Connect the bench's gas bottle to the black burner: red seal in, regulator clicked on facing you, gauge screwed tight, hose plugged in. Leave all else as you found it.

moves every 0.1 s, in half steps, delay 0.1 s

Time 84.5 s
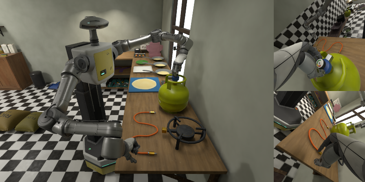C530 R494664360540591496510500599017t515527634i516574636m507547580r489544571e396613374 L572604495500600502547498588043t514480634i526421636m506421636r489455563e541547586

L497498503497398497500t500499500r500501506
L498498501496408499500e468438526
L498498501496418499500r500500503
L496498501499422498500
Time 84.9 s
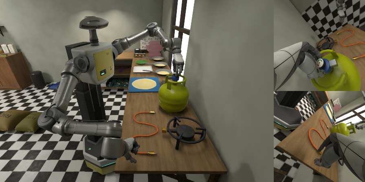C530 R493664360540591496510500599017t515527634i516574636m507547580r489544571e396613374 L572604495499600501477499597044t514480634i526420636m506420636r489456570e534534598

L496498501499422498500e499494498
L496498501499420498500
L498500501499412498500
L498498501499400498500e514490442
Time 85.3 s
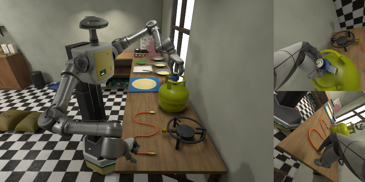C530 R493664360540591496510500599017t515527634i516574636m507547580r489544571e396613374 L571604495499600501426499567044t514479634i526420636m506420636r489457571e532530598

L498498499501390498500
L498496499501386498500
L498498499502388499500e510478382
L499498502502388499500
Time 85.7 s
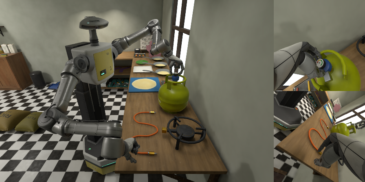C530 R493664360540591496510500599017t515527634i516574636m507547580r489544571e396613374 L571604495499600499402499483044t514479634i526420636m506420636r489457571e535526577

L499498502502386499500e500490380
L497498503504386501500
L497498503504388501500e488498387
L498500501504388501500e464474374
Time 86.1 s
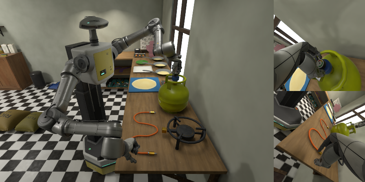C530 R493664360540591496510500599017t515527634i516574636m507547580r489544571e396613374 L572604495500600499439499421044t514479634i526420636m506419636r489457571e535525560

L496496501502402501500e454466381
L496492499501430498500e469486419
L498494501501460498500e489506458
hold
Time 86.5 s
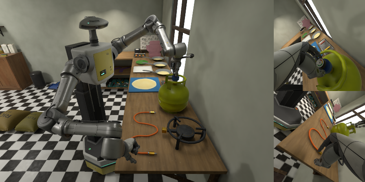C530 R493664360540591496510500599017t515527634i516574636m507547580r489544571e396613374 L571604495501600500497500400044t514479634i526420636m506419636r489457571e528520540

hold
hold
hold
L498498501499502502500t501496500i500504500m500504500
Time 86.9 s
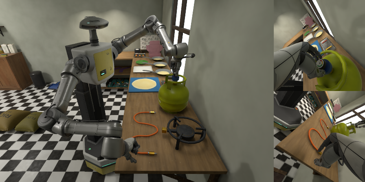C530 R493664360540591496510500599017t515527634i516574636m507547580r489544571e396613374 L571604495501600500500500400044t514479634i526420636m506419636r489457571e528520538

L499500504499504502500t501494500i500506500m500506500
L499500504500512500500i500506500m501506500
L499498504500524500500t501495500i500506500m501506500
L497498503500542500500t500493499i500505499m500504499
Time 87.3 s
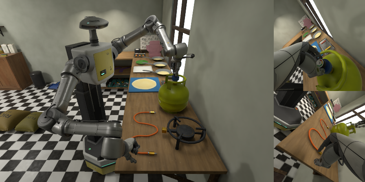C530 R493664360540591496510500599017t515527634i516574636m507547580r489544571e396613374 L572604495500600500494500400033t514475634i526425636m507425636r489457571e528520539

L497498503498562499500t502474492i498513496m499512495r500500497
L499498504498582499500t505459483i497521493m499519491
L499498504500598500500t505460483r500500497e501476565
L499496504500604500500t504461484i497522493m499519492r500500497
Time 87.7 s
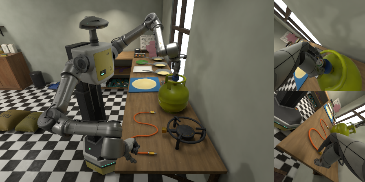C530 R493664360540591496510500599017t515527634i516574636m507547580r489544571e396613374 L571604495500600501438501422029t515472634i526426635m506427635r489456568e528515551

L499498504498604499500t504464485i497521493r500500497
L499498504498604501500t503468488i498519494m500517493r500500497e508504600
L499498504498604501500t502472491i499516496m501514495r500499497
L499498502498604501500t502475492i499514496m501512495r500499497e506522605
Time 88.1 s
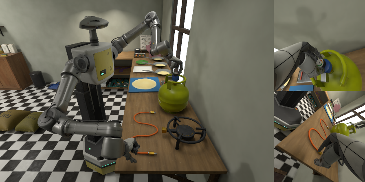C530 R494664360540591496510500599017t515527634i516574636m507547580r489544571e396613374 L571604495500600501402500479029t515472634i526426635m506427635r489456565e529514566

L498498501498606501500t501478494i498513497m500511496r500499497
L498498501498604501500t501480494i498512497m500510496e499528587
L498498501498600501500t501482495i498512497m500510497r500499498
L498498501498588501500t501482495i498511497
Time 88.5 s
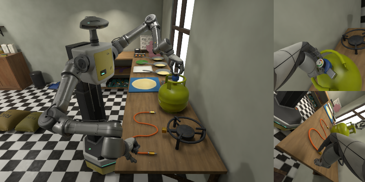C530 R494664360540591496510500599017t515527634i516574636m507547580r489544571e396613374 L572604495500600501416499554030t515472634i526426636m507427635r489455561e529518588

L495498503498574501500t501478494i498513497m500511496r500498499e493494509
L497498503499566502500t502474492i498515496m500513495e499496498
L498498501500564500500t502474492m500514495e519536507
L496498501499566502500t502474492e536578520
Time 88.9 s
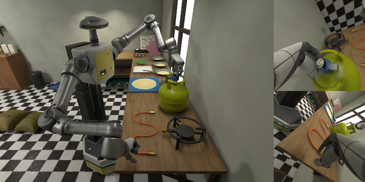C530 R493664360540591496510500599017t515527634i516574636m507547580r489544571e396613374 L572604495501600501457499590029t515472634i526426636m507427635r489453560e527519593

L496498501499566502500t502475492i498514496m499512495e543598516
L495498503499562502500t501476492e541596503
L495498503499558502500t501476493i498513496m500511496
L495498503499554502500t501476493
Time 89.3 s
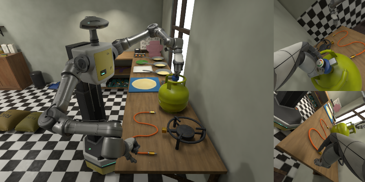C530 R494664360540591496510500599017t515527634i516574636m507547580r489544571e396613374 L572604495501600500503500600029t515472634i526426636m506427635r489453560e535536598

L495496503500552500500t501475492i499514496
L495498503500552500500t501475492
L495498503502554501500t501475492e520526450
L495498503502554501500t501475492i498515496m500512496
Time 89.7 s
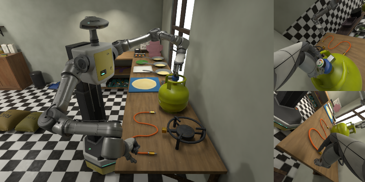C530 R494664360540591496510500599017t515527634i516574636m507547580r489544571e396613374 L572604495500600499539500592029t515472634i526426636m506428635r489453560e539545593

L493498502502554501500t501474492i498517496
L493498504502554501500t501474492
L493498504502554501500t501475492i498516495m502510496e514516433
L492498506502540501500t500477493i498515496m502508497
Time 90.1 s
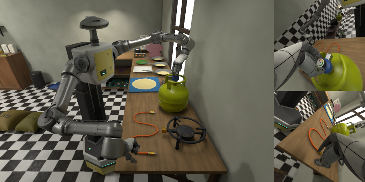C530 R494664360540592496510500599017t515527634i516574636m507547580r489544571e396613374 L573604494500600499574501567027t515472634i525426636m505431635r489453560e543550580

L492498508502520501500t500479494m502505498
Lt500480494i499514496m501503498
Lt499481495m501502499
L496496505500500500500t502481495i499512497m501504497
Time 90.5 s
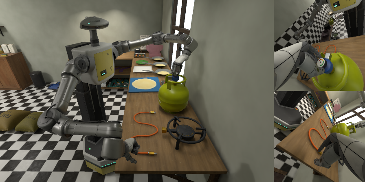C530 R494664360540592496510500599017t515527634i516574636m507547580r489544571e395613373 L573604494500600499579501562027t515472634i525425636m505432635r489453560e543551578

Lt502481495
Lt502481495
Lt502481495m501505498
Lt502481495
L497498503500500500500t502481495
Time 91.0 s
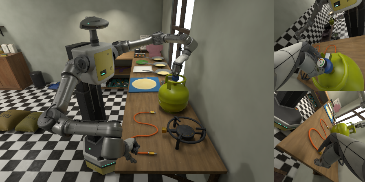C530 R494664360540591496510500599017t515527634i516574636m507547580r489544571e396613374 L573604494499600498578502562027t515472634i525425636m506432634r489453560e543551578

Lt502481495
Lt502481495
Lt502481495
L497498503500500500500t502481495
Lt502481495i499512497
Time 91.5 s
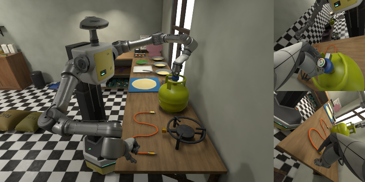C530 R494664360540591496510500599017t515527634i516574636m507547580r489544571e396613374 L573604494499600498578502562027t515472634i525425636m506432634r489453560e543551577

Lt502481495
Lt502481495
R499498504 L497498503502504499500t501487497i499508498m500503498
R505500514 L492496508505518497500t500496499i500502499m500501499
R513504528 L489496511505526497500t500501500i500499500m500499500
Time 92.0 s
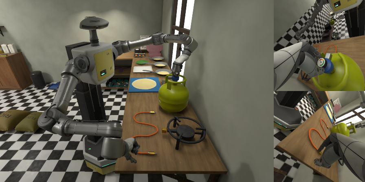C530 R494664360540591496510500599017t515527634i516574636m507547580r489544571e396613374 L573604494499600498579502562027t515472634i526425636m506432634r489453560e543551577

R525508546 L490496512504522499500
R532514563 L495498511502516499500t500499499i500498500m500499500
R543520576 L498498508
R549530578 L498496506t500500499i500496500m500498499
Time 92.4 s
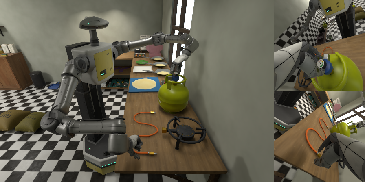C530 R500667371540592496510500599017t515527634i516574636m507547580r489544571e399619376 L572604495500600499588501548034t514476634i526424636m506429635r489453560e544552573

R546546552 L499482504t499504500i500494500m501491500r500502504
R537556523 L499468498502496499500t499505500m501489500r500501505
R526550505 L496454478500484500500i500498500r500501506
R515536500 L490458454500468500500t500501500m500498500r500501506e495472480
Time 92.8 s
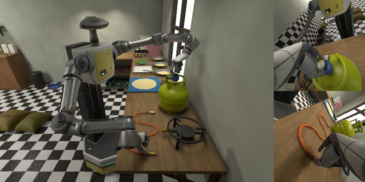C530 R509678380540592496510500599017t515527634i516574636m507547580r489544571e407625380 L571599494500600500587500550046t514480634i526418636m506419635r489454564e543549572

R506516502 L483486425500448500500e498478479
R499502502 L478518400501434498500r500502504e498488479
L477538390501428498500r500501502e500494471
L477548388498432499500m500500501e499494460
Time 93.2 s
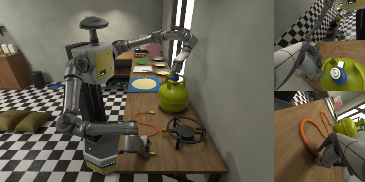C530 R511682380540591496510500599017t515527634i516574636m507547580r489544571e409626381 L568598476500600501560499580046t513481634i526418636m506418635r489456570e543545568

L477556388496440499500e497494445
L476564392497450497500e495498428
L476572398497464497500e494512417
L479582403497476497500e494532409
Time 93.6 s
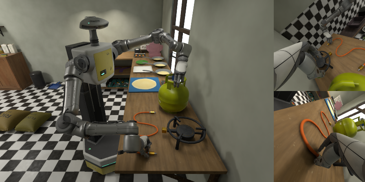C530 R511682380540591496510500599017t515527634i516574636m507547580r489544571e409626381 L564609455499600501526499596046t513481634i526418636m506418636r489457571e542544558

L481588410498486499500e491548406
L480592414e488566401
L482596416e481578405
L481594418e472582407
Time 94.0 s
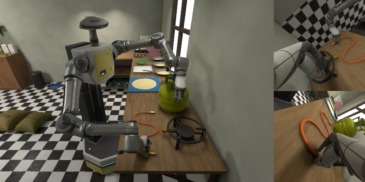C530 R511682380540591496510500599017t515527634i516574636m507547580r489544571e409626381 L560627434498600501515499599046t513481634i526418636m506418636r489457571e540552538

L483584427
L485570440
L489554458
L491536473
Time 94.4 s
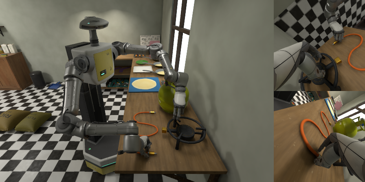C530 R511682379540591496510500599017t515527634i516574636m507547580r489544571e408626381 L557645418498600501515499599046t513481634i526418636m506418636r489457571e534568520

L495518488
L496504499499500498500
hold
hold
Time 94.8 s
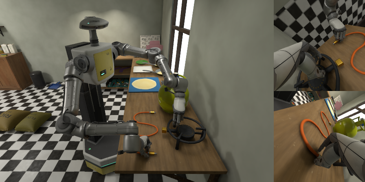C530 R511682380540591496510500599017t515527634i516574636m507547580r489544571e408626381 L556650414499600501515499599046t513481634i526418636m506418636r489457571e531573516

R500500500498498499500t501503500i500498500 L499510502t500498501i500503500m500503500
R502500501498496499500t501506500i500495500 L499526502t500499501i500501500m500501500
R502500501500496500500i500495500 L497548503t501488498i499506499m500506498r500500499
R501500502t501505500i500495500 L497560503498500499500t500498500i500502500m500502500r500500501e481548478
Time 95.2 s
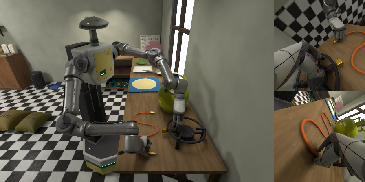C530 R511682379541591496509501600013t515530634i517572636m507547580r489544571e409626381 L557653414500600501515499599043t514480634i526420636m506420636r489457571e530576515

R499500502t501504500i500495500 L497568503t500494499i500503499m500503499r500500501
Rt501504500i501494500 L497562503t499503501i501499501m500499501
Rt501504500i501494500 L496552505i500499500
R499498502t501504500i501494500 L496536505
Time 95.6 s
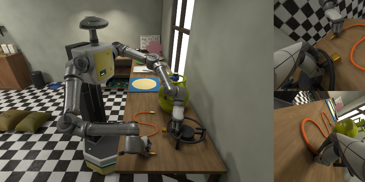C530 R511682379541591497508500600004t516536634i517566636m507547580r489544571e410626381 L557667413499600500515500599035t515474634i526423635m506423635r489456572e526586512

Rt501504500i501493500 L496518505t500501500
Rt501506500i501492500
Rt501507500
R499498502t502515496i502485495m500500499
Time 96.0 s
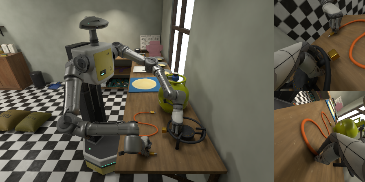C530 R511682379540591497508500600002t516536636i517562637m507547580r489544571e410626381 L557673414500600500515500599038t514476634i525422635m506422636r489456572e524591510

R495488503t504535485i506466484m500500497r500500497
R489474503t507550472i510452470m500500496
R478452504t509554468i512449465r500500497 L497496503
R474436511500498500500t508553468m500500497r500500497
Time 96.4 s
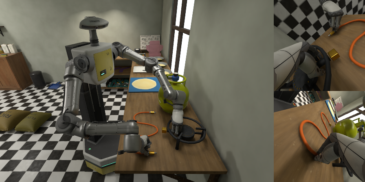C530 R510680379540591497508500600000t516537636i517560637m507547577r489544569e408625380 L557673413500600500515500599038t514476634i525422635m506422636r489456572e524591510

R487430540500494500500t508552468m500500497r500500497
R504434569500492500500t508552469m500500497r500500497
R519448597500492500500t508551469m500500497r500501497
R528464609t508551469m500500497r500501497
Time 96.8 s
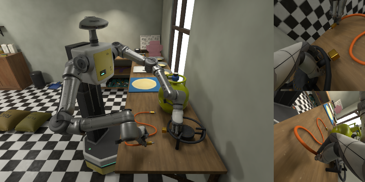C530 R508666387541591497505501600000t517539635i518561637m507547574r489544565e404621378 L557673413500600500515500599038t514476634i525422635m506422636r489456572e524591510

R527490613500502500500t508551469m500500497r500501497
R522516610501508498500t508551469m500500497
R514538591501514498500t508551469m500501498r500501498
R509548567502516499500t508551469m500501498
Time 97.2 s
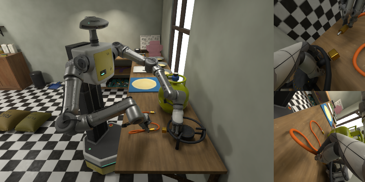C530 R513664410541591496506501600000t517539635i518561637m507547570r489545561e409626381 L557673413500600500515500599038t514476634i525422635m506422636r489456572e524591510

R514538539502512499500t508551469m500501499r500502499
R522520518502506501500t508551469
R519506507500502500500t508551469
Rt508551469
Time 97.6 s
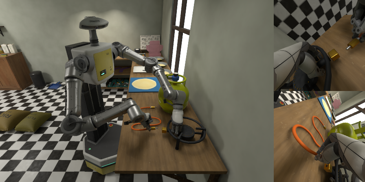C530 R517672419540591494514500599000t517539635i518561637m507548568r489547560e411633387 L557673413500600500515500599038t514476634i525422635m506422636r489456572e524591510

Rt508551469
Rt508551469
Rt508551469
R499498502t508551469
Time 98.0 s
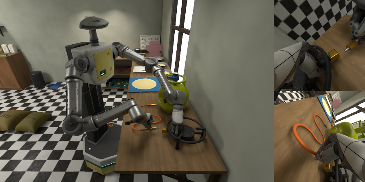C530 R518672420540591494515500599000t517539635i518561637m507548568r489547560e411633387 L557673413500600500515500599038t514476634i525422635m506422636r489456572e524591510

Rt508551469 L498496506
R499500502t508551469
Rt508551469 L496494507
Rt508551469
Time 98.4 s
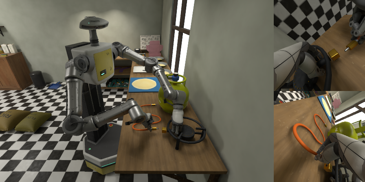C530 R518673419540591494515500599000t517540635i518561637m507548568r489547560e412633387 L557673413500600500515500599038t514476634i525422635m506422636r489456572e524591510

Rt508551469 L496496505
Rt508551469
R503496497t508551469 Lt501496500i500503500m500504500
R511494489t508551469 L497496503501498498500i500504500
R519494484t508551469 Lt500498499i500499500m500501499
